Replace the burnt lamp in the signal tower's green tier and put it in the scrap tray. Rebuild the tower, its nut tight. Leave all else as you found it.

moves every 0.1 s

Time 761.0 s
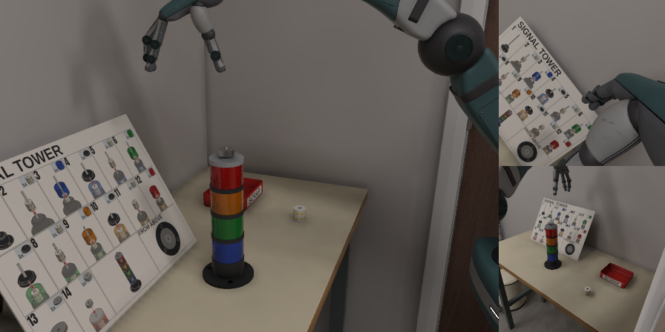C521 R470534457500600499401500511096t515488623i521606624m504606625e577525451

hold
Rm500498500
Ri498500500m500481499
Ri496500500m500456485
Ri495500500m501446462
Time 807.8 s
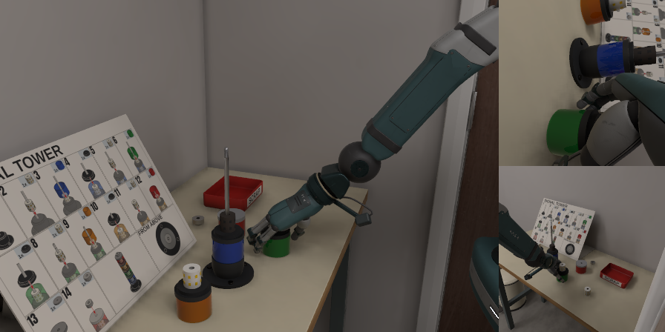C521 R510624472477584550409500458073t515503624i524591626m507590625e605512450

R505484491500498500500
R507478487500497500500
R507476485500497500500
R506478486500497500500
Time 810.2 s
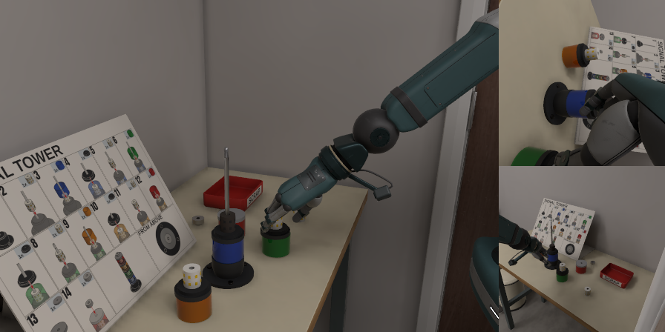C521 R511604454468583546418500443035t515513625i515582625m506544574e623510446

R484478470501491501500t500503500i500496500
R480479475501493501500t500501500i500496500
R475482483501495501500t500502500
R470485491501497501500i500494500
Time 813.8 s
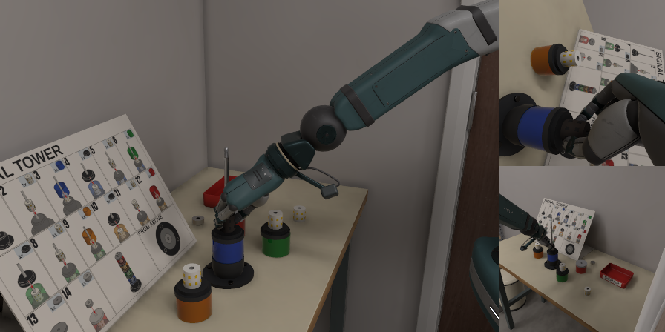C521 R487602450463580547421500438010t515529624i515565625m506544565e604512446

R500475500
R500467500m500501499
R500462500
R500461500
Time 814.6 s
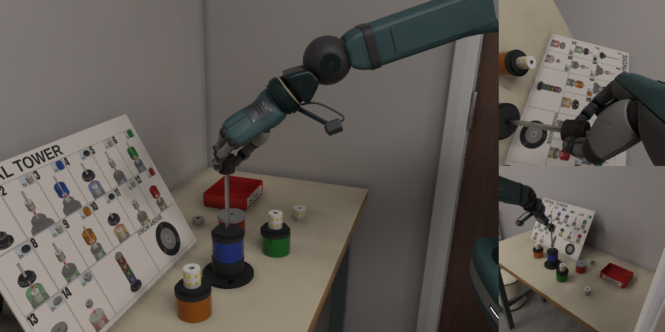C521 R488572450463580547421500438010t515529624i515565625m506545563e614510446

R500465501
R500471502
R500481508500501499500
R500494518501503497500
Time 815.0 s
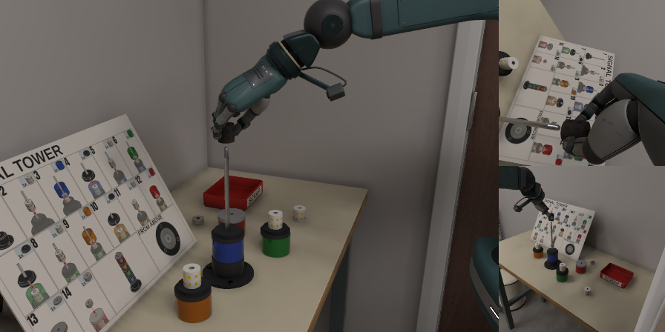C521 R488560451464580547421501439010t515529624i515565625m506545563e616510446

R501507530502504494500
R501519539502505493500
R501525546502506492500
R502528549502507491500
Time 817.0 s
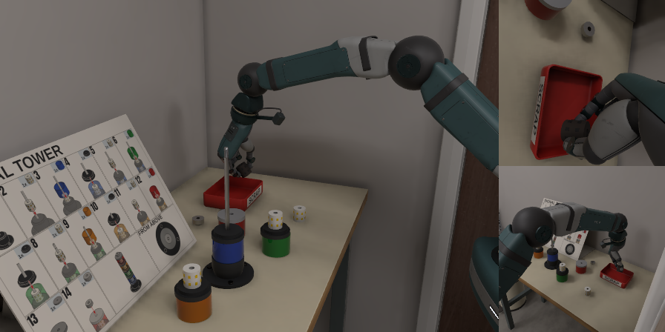C521 R493611540528583548419548465010t515529624i516565625m506545563e573537480

hold
R500500500
hold
R499501499501502503500
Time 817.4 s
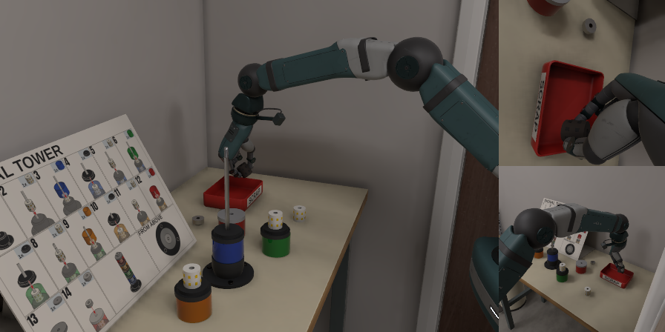C521 R494611541529583548419548465010t515529624i516565625m506545563e573537480

R497502498503505508500
R496504497504507512500
R495505496505508514500
R494506496505508515500
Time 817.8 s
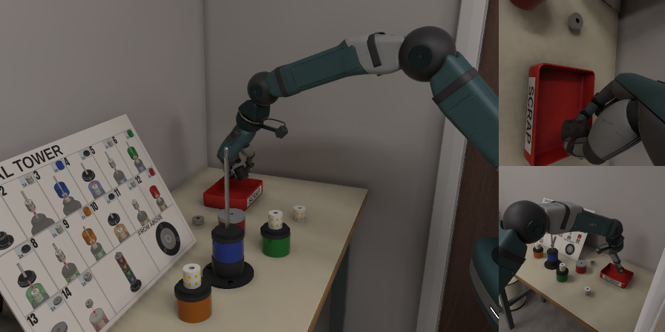C521 R491613540519585550409534477010t514529624i516565625m506545563e577532477

R495506496504508516500
R495506496504508516500
R495506496503507516500t502514497
R495510496503507516500
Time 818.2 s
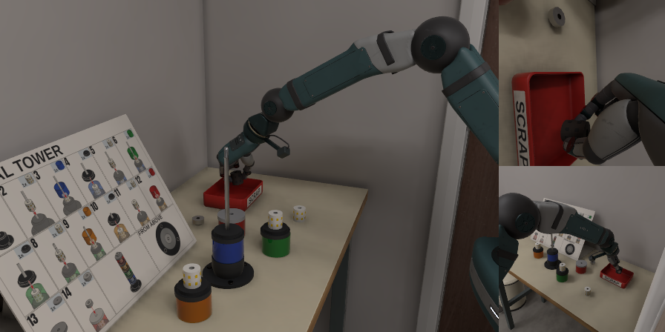C521 R489616538505585553401513489010t515529624i516564625m506545563e581528474

R495516497502506515500
R497520498501504511500
R498520498501502505500
R499514499
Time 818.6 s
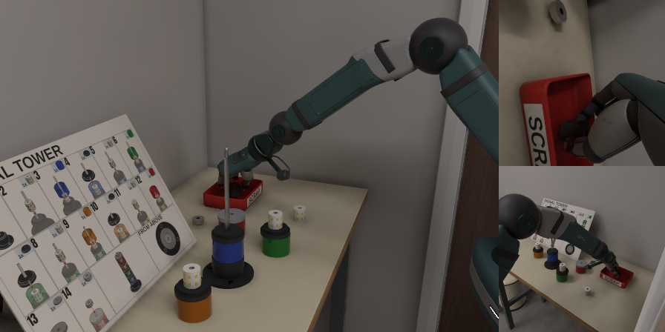C521 R487624538497584554400500494011t515529625i516564625m506545563e580528474

R500507499
hold
R500500500500500500500
hold
Rt501508498i501492498
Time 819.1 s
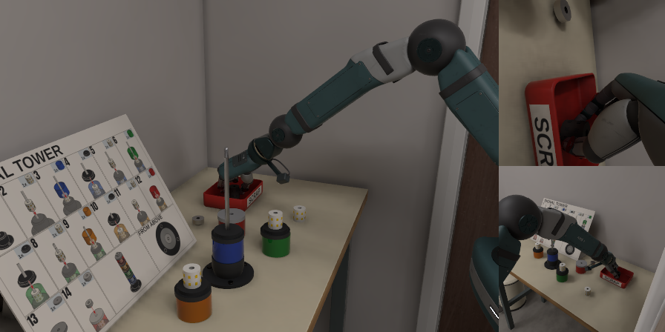C521 R487624538497584554400500494011t515529625i516564625m506545563e580529475

Rt500501500i500499500
Rt500498500i500502500
Rt500496500i500504500
Rt500489500i500510500m500499503
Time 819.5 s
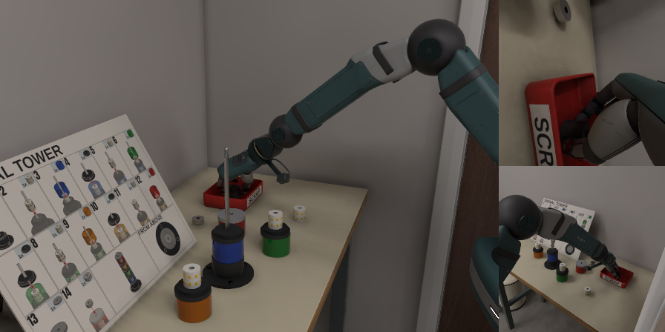C521 R487624538497584554400500494014t515526625i516567626m506545563e580529475

Rt500489500i500510500m500500506
Rt500493500i500506500m500500506
Rm500500506
Rm500499505
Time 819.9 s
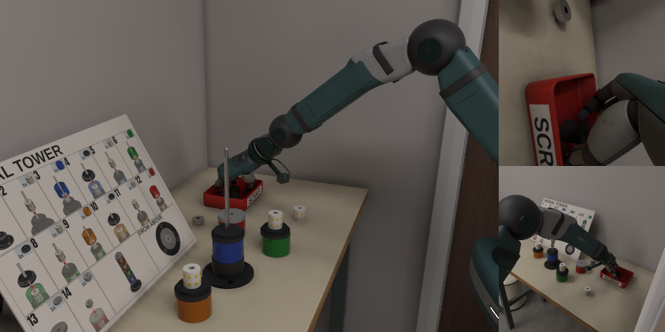C521 R487624538497584554400500494028t515517625i516576626m506544571e580529475

Rt500501500m500499504
R500494500
R500485500i499500500
R502476498
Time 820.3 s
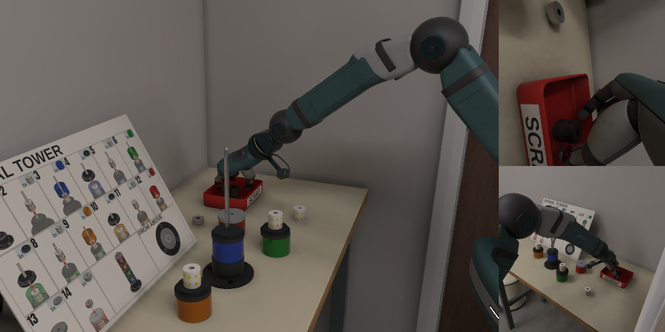C521 R487622538497584554400500494027t515517625i515576626m506543574e581528474

R506472494
R515477486500499500500
R525487477
R534496469500498500500
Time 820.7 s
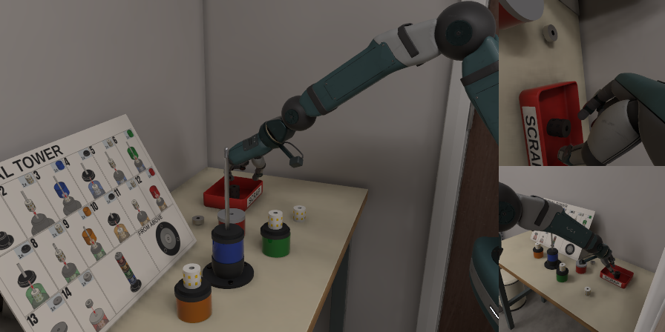C521 R495612530496584555400500493027t515518625i515576626m506543574e589521469

R539500464
R542502462499498499500
R543503462499498499500
R542503462500497499500
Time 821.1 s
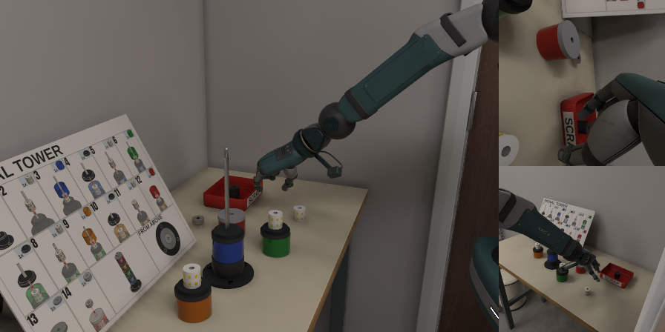C521 R513613514494584554401500489027t515518625i515576626m506543574e603514459

R541503462500497500500
R536503467499498500500
R527502475499498499500
R516502485
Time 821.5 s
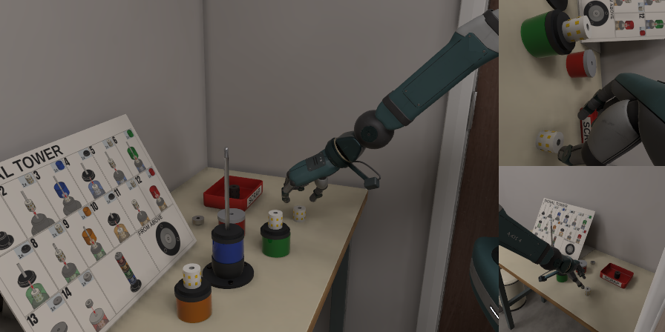C521 R526614502492584554401499486027t515518625i515576626m506543574e617510450

R507501493
hold
R500500500
hold
R499504503
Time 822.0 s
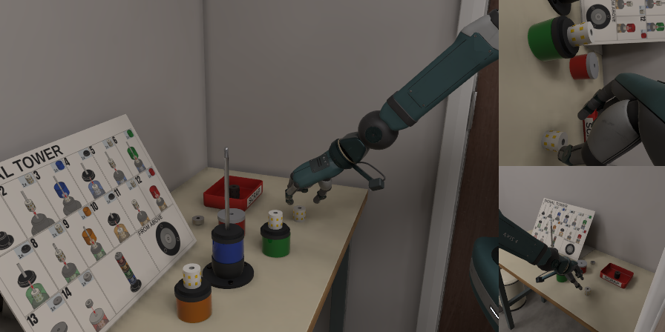C521 R527614501492584554401500485027t515518625i515576626m506543574e618510449

R498510506500501500500
R498516510500502500500
R498520513500502500500
R498520513500502500500
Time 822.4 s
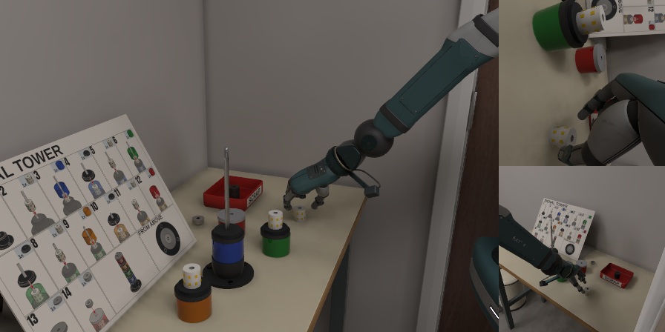C521 R526620504494584554401500488027t515518625i515576626m506543574e612511453

R498518511500502500500
R499512508
R500506504
hold
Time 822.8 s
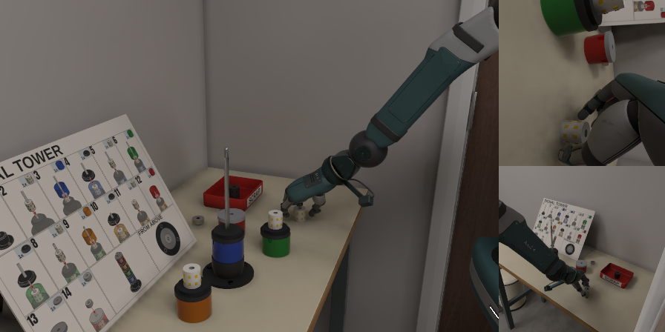C521 R526626508495584554401500490027t515518625i515576626m506543574e606512457

hold
hold
Rt500506500i500494500
hold
Rt500506500i500493500
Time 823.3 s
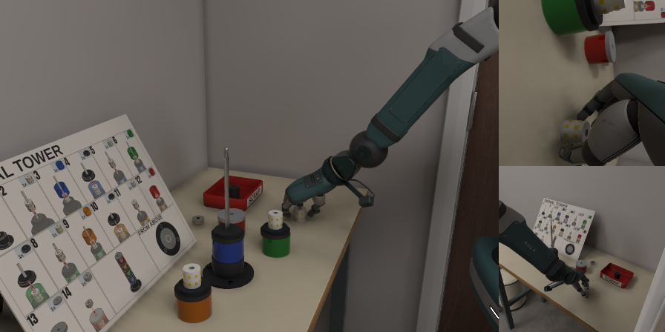C521 R526626508495584554401500490023t515520625i515573626m506543574e607512457

Rt500505500i500493500
Rt500505500i500493500
Rt500506500i500493500
Rt500506500i501493500
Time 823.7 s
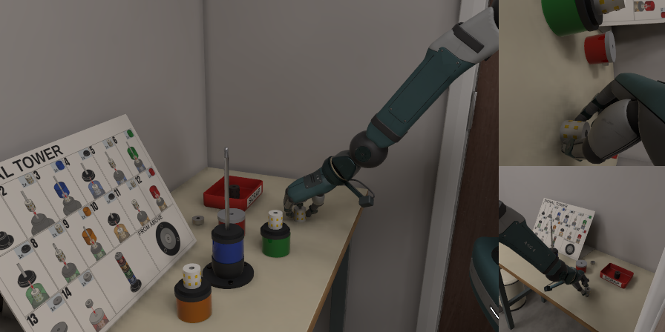C521 R526626508495584554401500490012t515527625i515565626m506543574e607512457

Rt500505498i501494498
Rt501510497i502489496m500501498
Rt502516495i503484494m500500497
Rt502517495i502485495m500500497
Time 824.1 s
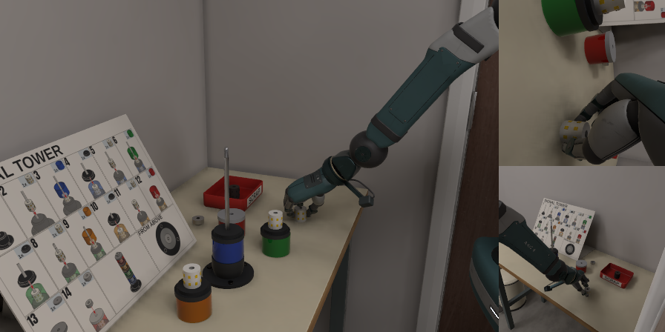C521 R526626508495584554401500490011t515527625i516563625m506544572e607512457

Rt502518495i502485495m500500497
Rm500500497
Rm500500497
hold
Rt502517495m500500497
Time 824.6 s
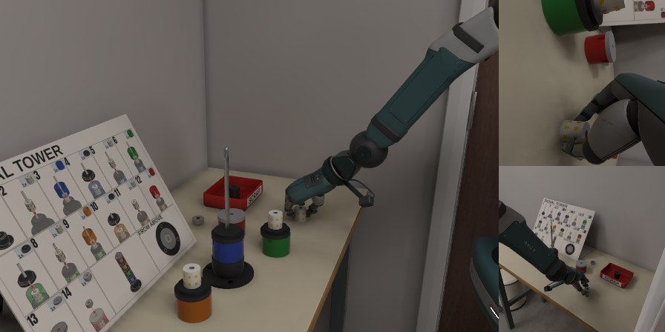C521 R526626508495584554401500490011t515528625i516563625m507544567e607512457

hold
R500495500m500500497
R499486500
R497476495500499500500
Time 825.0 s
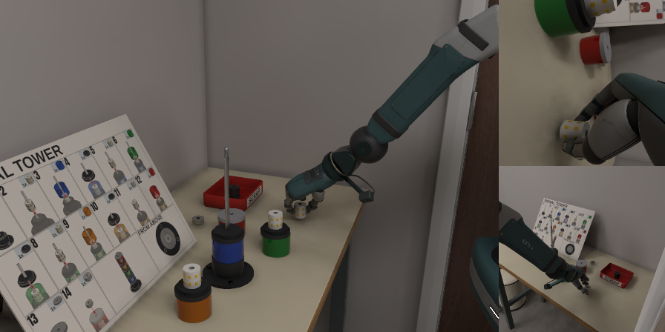C521 R525622508495584554401500490010t515528624i515563625m507544564e608512455

R493467489500497500500m500501498
R489462482500495500500
R485460477500493500500
R482458473500492500500
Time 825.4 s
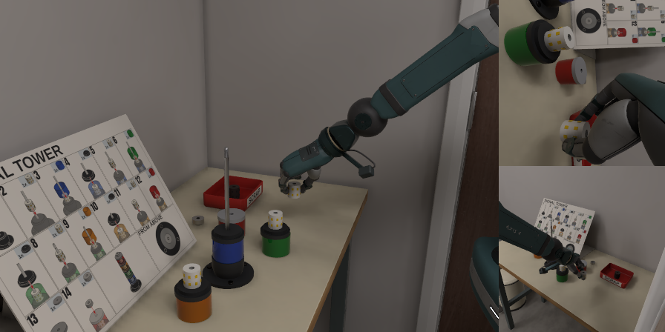C521 R521608501491584554401500483011t515528624i515563625m507545562e618510449

R481458471500492500500
R481458470499492500500
R480459469499492500500
R479460467500491500500
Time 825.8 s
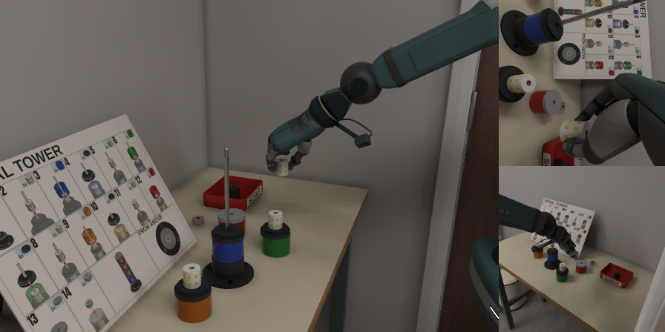C521 R512588487484584552405500470011t515528624i515563625m507545562e625510446

R478461466500491500500
R478463465500491500500
R477465463499491500500
R476467462499491501500
